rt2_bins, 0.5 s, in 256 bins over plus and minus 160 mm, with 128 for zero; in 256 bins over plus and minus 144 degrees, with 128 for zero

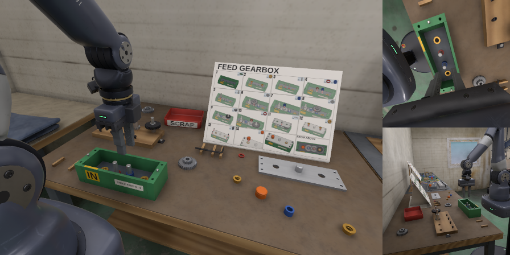R 327 -7 116, 1 0 -100, 100 1 1, 28. Base. Camera -19 -273 394, 85 24 -48, 28 -96 2

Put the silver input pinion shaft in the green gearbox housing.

0 197 163 157 128 128 128 180 128 128 128
